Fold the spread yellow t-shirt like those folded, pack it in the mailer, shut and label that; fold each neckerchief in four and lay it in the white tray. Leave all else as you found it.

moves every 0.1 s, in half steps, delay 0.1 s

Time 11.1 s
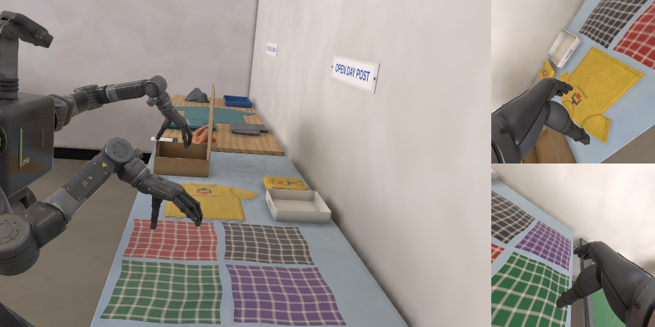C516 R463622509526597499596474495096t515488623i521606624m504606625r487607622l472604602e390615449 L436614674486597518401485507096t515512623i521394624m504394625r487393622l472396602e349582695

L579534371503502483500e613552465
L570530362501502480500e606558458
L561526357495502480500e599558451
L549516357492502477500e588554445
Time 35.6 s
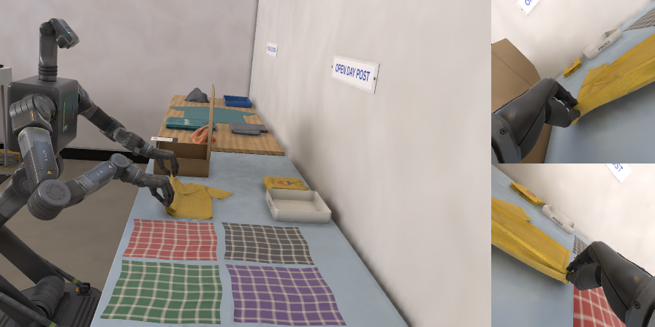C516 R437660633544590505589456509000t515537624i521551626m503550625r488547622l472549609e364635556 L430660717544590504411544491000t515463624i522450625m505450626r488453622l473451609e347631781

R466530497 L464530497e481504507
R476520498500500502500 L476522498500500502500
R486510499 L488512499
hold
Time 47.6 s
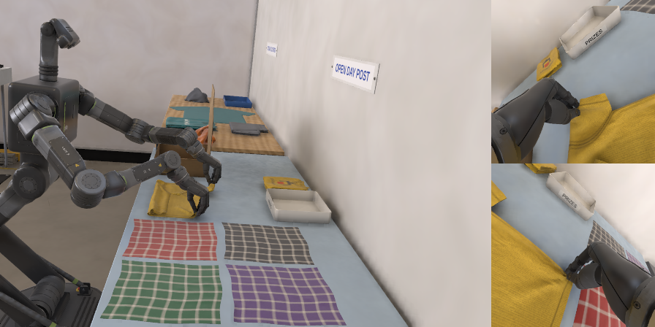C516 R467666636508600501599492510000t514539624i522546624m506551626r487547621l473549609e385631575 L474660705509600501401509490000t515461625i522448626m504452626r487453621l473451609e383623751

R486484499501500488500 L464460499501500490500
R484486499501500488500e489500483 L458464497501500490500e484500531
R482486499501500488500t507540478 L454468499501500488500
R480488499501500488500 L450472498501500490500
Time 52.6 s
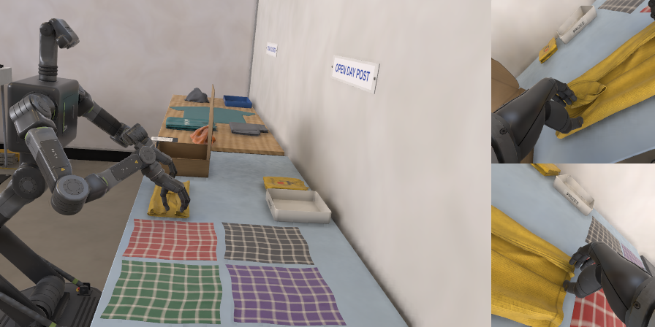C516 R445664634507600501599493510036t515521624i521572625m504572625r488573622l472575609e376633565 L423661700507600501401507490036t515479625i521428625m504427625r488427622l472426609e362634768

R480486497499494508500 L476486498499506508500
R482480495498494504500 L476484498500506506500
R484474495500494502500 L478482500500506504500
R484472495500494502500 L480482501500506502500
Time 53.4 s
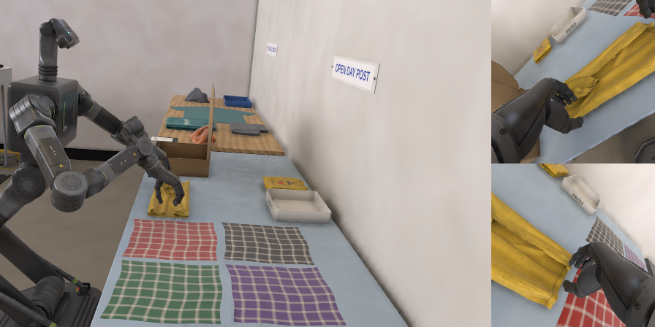C516 R439657632500600500599500517036t515521624i521572625m504572625r488573622l472575609e376629561 L415656700501600500400501497036t515479625i521428625m504427625r488427622l472426609e363632769

hold
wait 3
R496498502 L498498500
hold
hold
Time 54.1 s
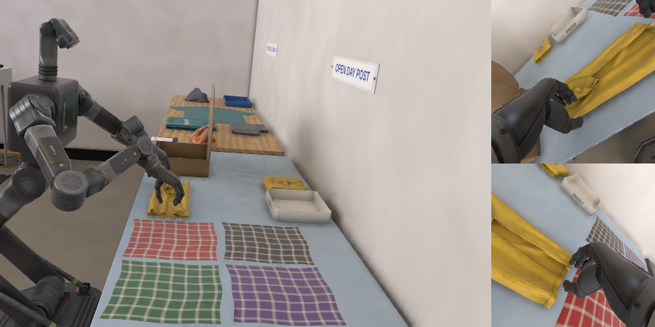C516 R439657632500600500599500517036t515521624i521572625m504572625r488573622l472575609e377628561 L415656699500600500400500497036t515479625i521428625m504427625r488427622l472426609e363632769

hold
R496494498500492500500t500498500i500502500m500502500r500502500l500502500 L500494500500506500500t500502499i500498500m500498500r500498500l500498500
R492492495500484498500 L504488498500512500500
R488490493500476498500 L510482497500518500500t500502500
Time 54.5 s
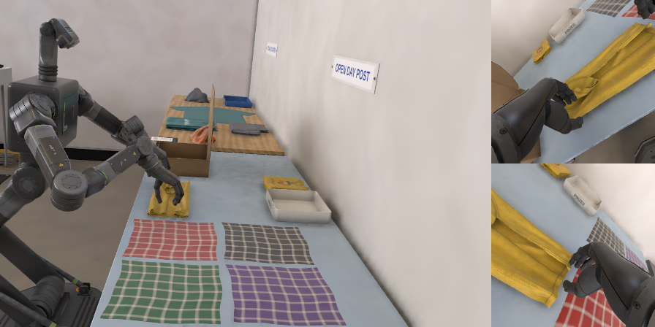C516 R439657632500600500598500520038t515520624i521573625m504573625r488574622l472576609e377628560 L416656699500600500400500499038t515479624i521427625m504426625r488426622l472425609e363632769

R484492493502470498500 L514480495500522500500
R484490493502466498500 L517480493500524500500
R484490493502464498500 L517480489500526500500
R484490495502466498500 L517482483500526500500
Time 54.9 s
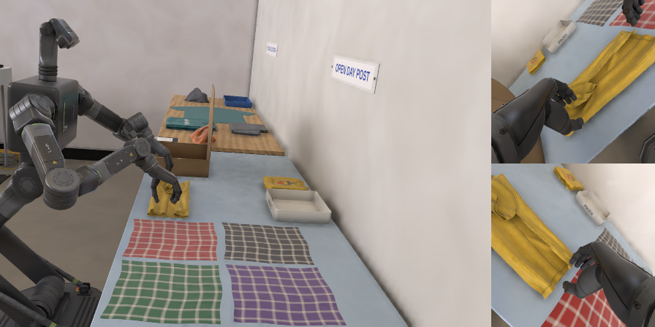C516 R436655630501600501592498540040t515519624i521574625m504574625r488575622l472577609e373625555 L419652698500600500401500515040t515481624i521426625m504426625r488425622l472424609e364629771

R484492495502466498500 L517484481500526500500
R484494495502466498500 L518486477500524500500e518482495
R486494495502466498500 L518488477500524500500
R486494497502466498500 L520488473500526500500
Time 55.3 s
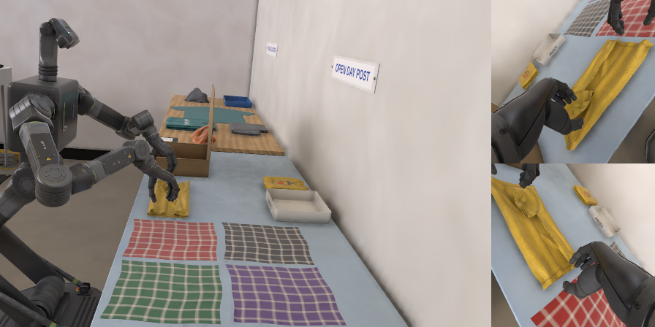C516 R433654629502600503580496561040t515519624i521574625m504574625r488575622l472577609e370621550 L423649694500600500405500532040t515481625i521426625m504426625r488425622l472424609e367626770

R488494499502466498500 L520490471498526500500
R488496497502466498500 L520492469498526498500
R488496497502464498500 L522492470500524498500
R488496499500464498500 L522494468500524500500
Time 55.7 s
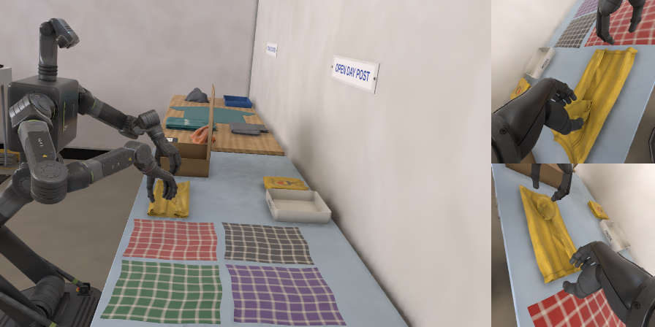C516 R431654629503600505563495578040t515519624i521574625m504574625r488575622l472577609e368618547 L427648688500600500412500548040t515481625i521426625m504426625r488425622l472424609e371623768

R490496499500466496500 L522494468500526500500
R490498499502468498500 L521496465500528500500
R490498499502470498500 L523498464500528500500
R490498501502472498500 L525500456500530500500
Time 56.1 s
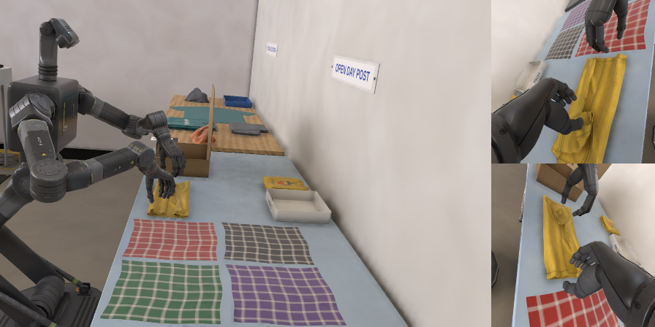C516 R430653628503600507543493590040t515519624i521574625m504574625r488575622l472577609e368616546 L432647681500600501423499563040t515481625i521426625m504426625r488425622l472424609e376622763

R490498503502474498500 L530502446500532500500
R490500503504476500500 L535502436502534500500
R490500505504478500500 L537504431502534500500
R490502505504478500500 L536506424502534500500
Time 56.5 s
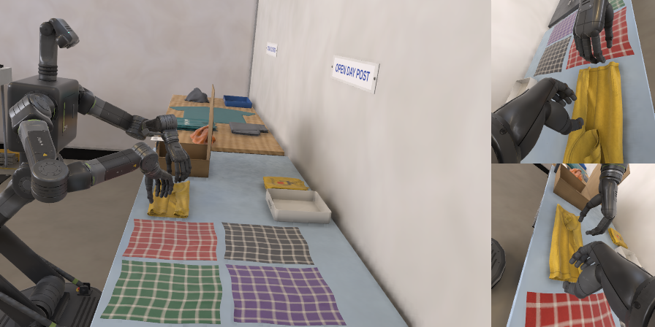C516 R428654629502600509526491596040t515519624i521574625m504574625r488575622l472577609e369616546 L439648670499600502439498579040t515481625i521426625m504426625r488425622l472424609e383620754

R489502507504478498500 L534508422502534500500
R489504507502478498500 L532508420502534500500
R491504509502476498500 L530512420502534500500
R493504510504476500500 L524514424502536500500
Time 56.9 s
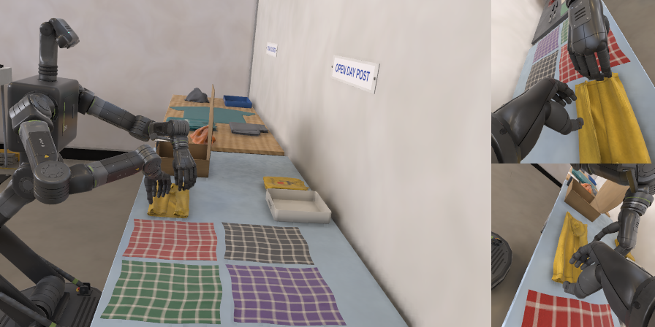C516 R426655630501599512511488599040t515519624i521574625m504574625r488575622l472577609e370618548 L446650654499600504460496591040t515481625i521426625m504426625r488425622l472424609e391616737

R495506510504478500500 L517518429502534500500e519470411
R497514510502484500500 L511530435502526500500e514466421
R497522510 L506540444502518500500e509468430
R497524508500496500500 L503540460502510500500e502478446
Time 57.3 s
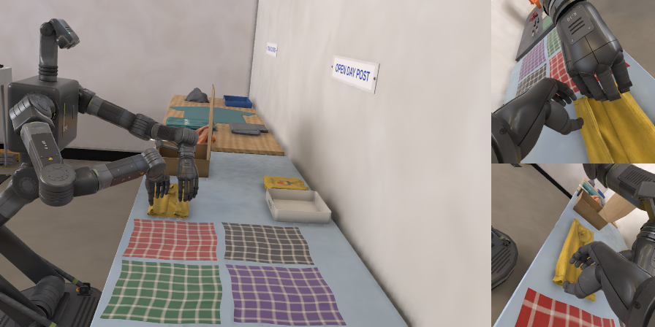C516 R426657631499599514498486599040t515519624i521574625m504574625r488575622l472577609e372620550 L450656640498600506479494598040t515481625i521426625m504426625r488425622l472424609e395611719

R495520508 L500534474502506498500e499486460
R498510506 L499520488e498494478
hold
hold
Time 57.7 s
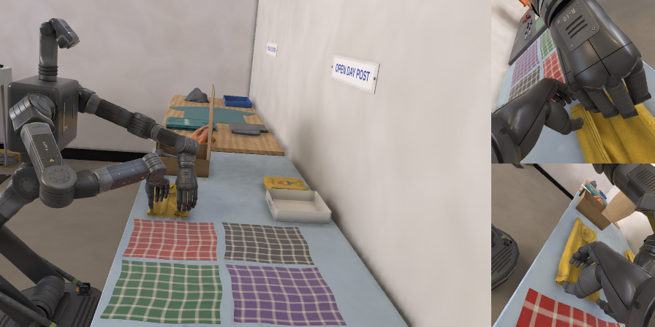C516 R425661632499599514497486599040t515519624i521574625m504574625r488575622l472577609e372622552 L451662635499600507484493598040t515481625i521426625m504426625r488425622l472424609e396607710

hold
hold
R498498500
hold
hold
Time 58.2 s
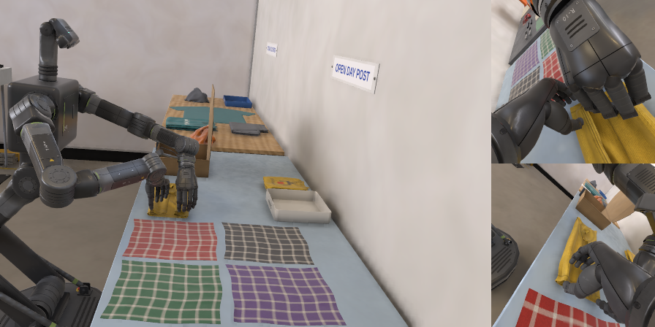C516 R425661632499599514497486599040t515519624i521574625m504574625r488575622l472577609e372622552 L451662635499600507483493598040t515481625i521426625m504426625r488425622l472424609e396608710

L498496504
hold
hold
hold
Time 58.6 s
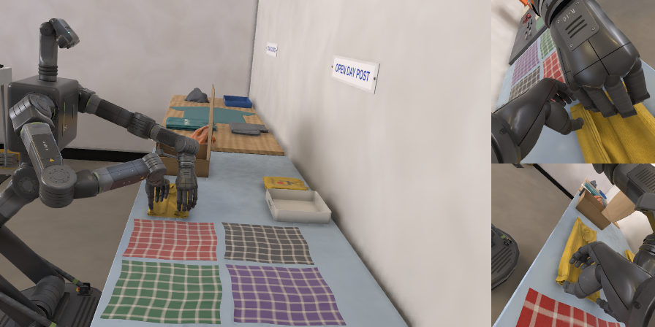C516 R425661632499599514497486599040t515519624i521574625m504574625r488575622l472577609e372622552 L451662635499600507483493598040t515481625i521426625m504426625r488425622l472424609e396608711

R498504502 L498504502
R500510502 L500510502e500498496
R500518504 L500518502e500498494
R500524504 L500520502e498500494
R498526504 L500522504e497502492
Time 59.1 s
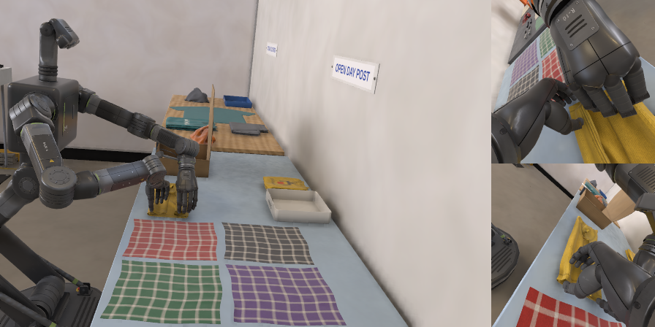C516 R426663632499599514497486599040t515519624i521574625m504574625r488575622l472577609e372623552 L451664635499600507483493598040t515481625i521426625m504426625r488425622l472424609e396607710

R498526504 L500524504e497502492
R498520504 L500520504e499502492
R498514504 L498512502e498500494
R498508502 L500504502e500498496
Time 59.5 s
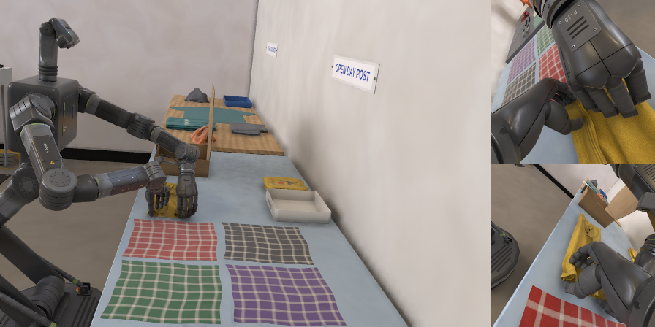C516 R426668633499599514497486599040t515519624i521574625m504574625r488575622l472577609e371625553 L451669635499600507483493598040t515481625i521426625m504426625r488425622l472424609e395608709

Le500500496
L500504504i500499501
hold
Rt500500501 Lt500499500
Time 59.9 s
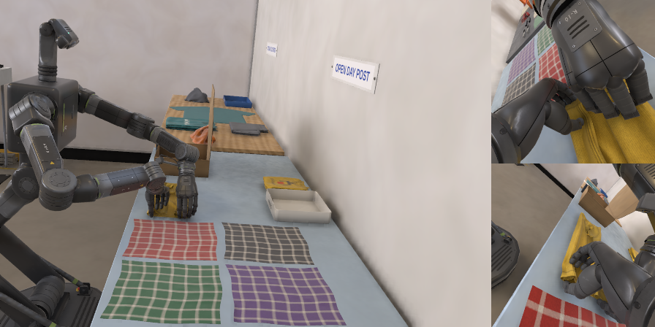C516 R426668633500599514497486599040t515519624i521574625m504574625r488575622l472577609e372625553 L451669635499600507483493598040t515481625i521427625m504426625r488425622l472424609e396608709

hold
Rt500504500i500495500m500496500r500495500l500495500 Lt500494500i500505500m500504500r500505500l500506500
Rt500505500
Ri500495500m500496500r500495500l500495500 Lt500494500i500506500m500504500r500505500l501505500
Ri500495500m500496500r500495500l500495500 Lt500495500i500506500m500504501r500505500l501505500
Rt500505500i500495500m500496500r500495500l500495500 Lt500495500i500506500m500504501r500505500l500505500
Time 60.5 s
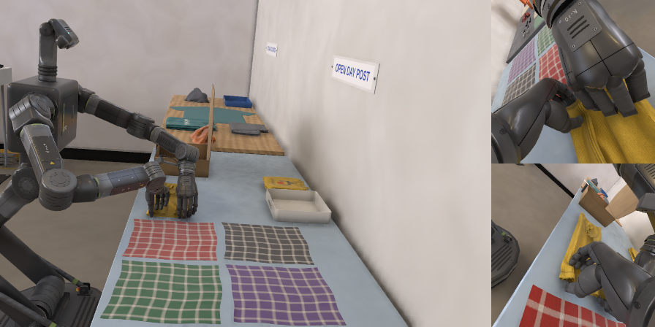C516 R426668633500599513497487599034t515521624i521570625m504570625r488570622l472572609e372625553 L451669635499600506483493598032t515477625i521430626m504430625r488430622l472429609e396608709

Ri500495500m500496500r500495500l501495500 Lt500494500i500506500m500505500r500506500l500505500
Rt500506500i500495500m500496500r500495500l501494500 Lt500494500i500506500m500506500r500506500l500505500
Rt500506500i500495500m500496500r500495500l500495500 Lt500493500i500506500m500506500r500506500l500505500
Rt500506500i500494500m500495500r500495500l500495500 Lt500493499i500507499m500506499r500506500l500505500
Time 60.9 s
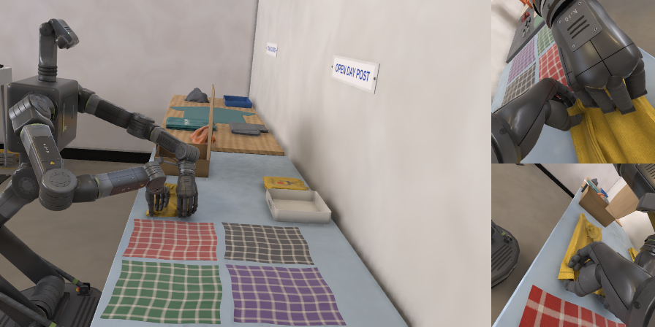C516 R426668633500599513497487599025t515524625i521564626m504565625r488563622l473565609e372625553 L451669635499600507483493598021t515472625i521437626m504436626r488437622l472436609e396607709

Rt500506500i500494500m500495500r500494500l500495500 Lt500492499i500507499m500506499r500506500l500505500
Rt500506500i500494500m500495500r500494500l500495500 Lt500497499i500506500m500506500r500506500l500505500
Rt500506500i500493500m500495500r500494500l500495500 Li500505500r500506500l500505500
Rt500507499i500493499m500495500r500494500l500495500 Li500506499m500505500r500506500l500505500
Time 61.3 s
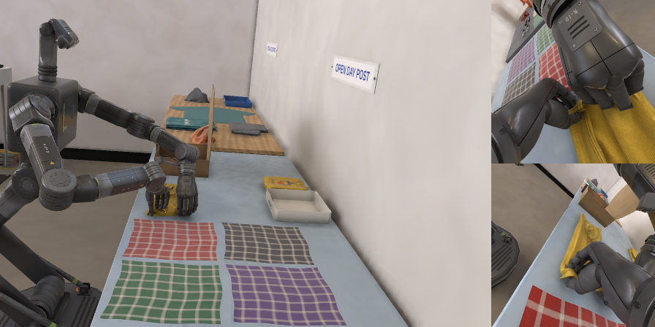C516 R426668633500599514497486599014t515529625i521558626m504559625r488556622l472558609e372625553 L451669635499600507483493598011t514469625i521444626m504443625r488445622l472442609e396607709

Rt500507500i500492499m500495500r500494500l500494500 Li500507499m500506500r500506499l500505500
Rt500507500i500492498m500495500r500494499l500494500 Li500506499m500506500l500505500
Rt500507500i500497499m500494500 Li500506498m500506499
Rt500509499m500494499 Lt501488497i499506498m500503498r500501500
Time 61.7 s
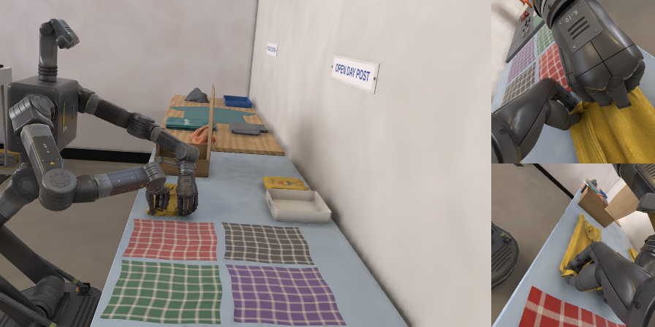C516 R426668633500599514497486599004t515534625i522553626m504554626r487549622l472551610e371625553 L451669635499600507483493598006t514470625i521449626m504449626r488452621l472449609e396607709

Rt500504499m500493499r500499500 Lt503472491i498513495m501507496
Rt502520493i498488496m501494497 Lt505460482i497520490m501510494
Rt504534484i497479491m501491494 Lt506459479i498523488m501511493
Rt506544475i497473487m501488492 Lt506459479m502512494
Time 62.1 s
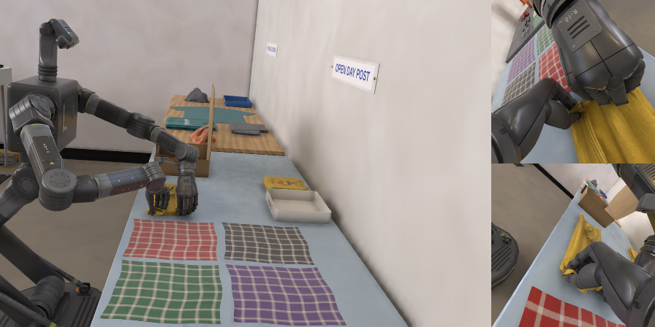C516 R426668633500599515497485599001t515536626i521553626m504551627r487547622l472549609e371625553 L451669635499600507483493598002t514467624i521450626m503450625r488453621l472451609e396607709

Li497524488
Ri496474487 Lt506459479i497525487m503512494
Rt506541477m503489494 Lm501513493
Ri497473487m504488494
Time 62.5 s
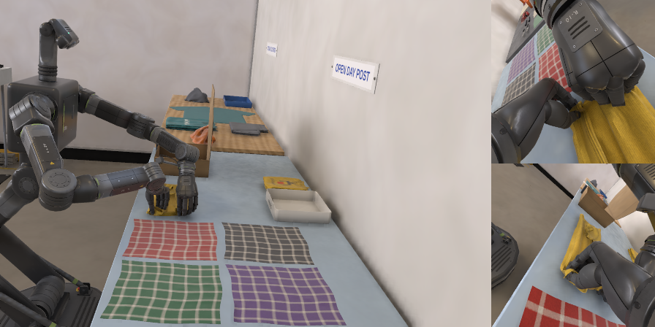C516 R426669633500599515497485599000t514539624i522553627m501551625r487547622l472549609e371625553 L451669635499600507483493598001t515465624i521449626m504450626r488453621l472451609e396607709

Rt506542477 Lt506459478
Lm500514493
hold
hold
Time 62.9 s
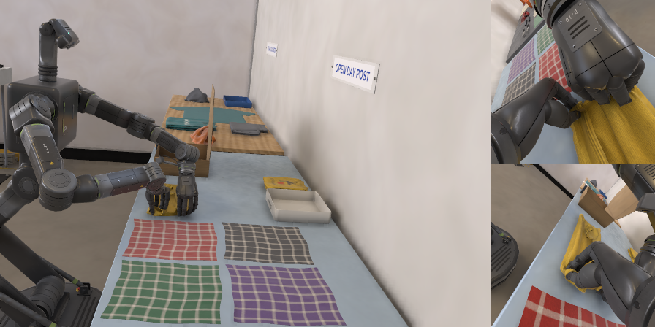C516 R426668633500599515497485599000t515540625i522554627m506552626r487547622l472549609e371625553 L452669635499600507483493598001t515465624i522449626m505450626r488453621l472451609e396607709

hold
R496490500498500500500 L498490504498500500500
R496474502496500500500 L498474506496500500500
R497458508494500500500 L497458510494500500500m500514492
R497450512494500500500 L497450514494500500500
R495448518494500500500 L497448520494500500500
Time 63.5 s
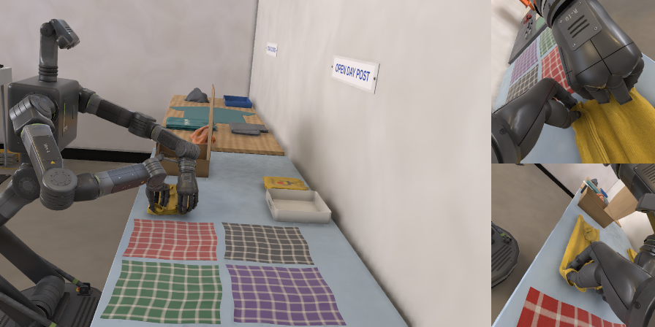C516 R426665633500599513497487599000t515540625i522554627m506552626r487547622l472549609e372624553 L452665636499600505483495598001t515465624i522450626m505450627r488453621l472451609e396606712

R496448522494500500500e524478506 L496448524494500500500e509474539
R496450528494500502500 L496450528494500500500e507472545
R496452532494500502500 L496452532494500500500
R493454538494500500500 L493454536494500500500
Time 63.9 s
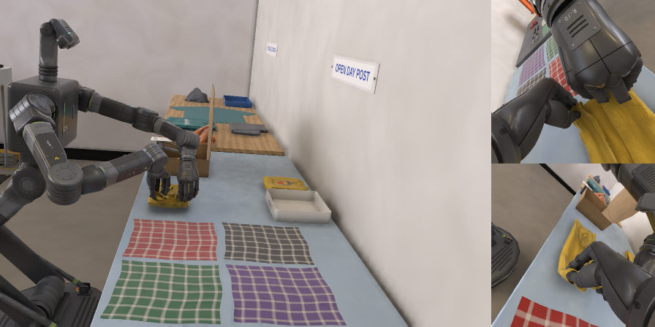C516 R425655637500600509497491600000t515540625i522554627m506552626r487547622l472549609e377620554 L451655640500600501483499599000t515465624i522449626m503451626r488453621l472451609e398602721

R495454542494500500500 L495454540492500499500
R495458544494500500500 L495456546492500499500
R494460550494500500500 L494460550494500500500
R494464552494500500500 L494464552494500500500
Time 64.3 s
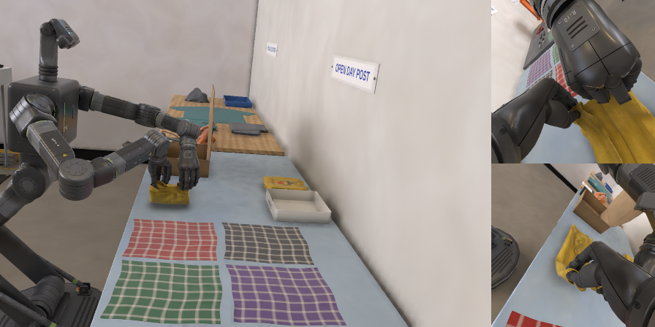C516 R425646645500600504497496600000t515540625i522554627m506552626r487547622l472549609e383617559 L450646647501600496483504598000t515465624i522449626m503451626r488453621l472451609e398600731

R494464554494500500500 L494464554494500500500
R494468558494500500500 L494468558494500500500
R494472560494500500500 L494472558494500500500e486492555
R491476562494500500500 L491478562494500500500
